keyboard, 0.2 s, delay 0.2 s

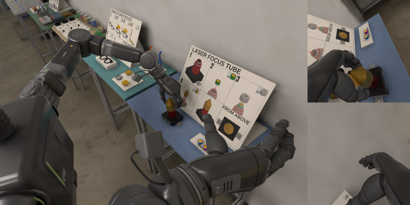R 110 284 243, 36 18 92, 93 -6 -35, 96, tips 15 -12 123, 21 106 124, 4 106 125, -13 107 122, -28 104 102. L -17 661 721, -1 100 1, -77 -1 64, 50, tips 15 -14 124, 24 -79 126, 7 -80 126, -10 -41 65, -21 -38 58. Base. Camera 756, -10 66 74, 99 14 0

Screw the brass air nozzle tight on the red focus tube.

L> r1 s1 q12
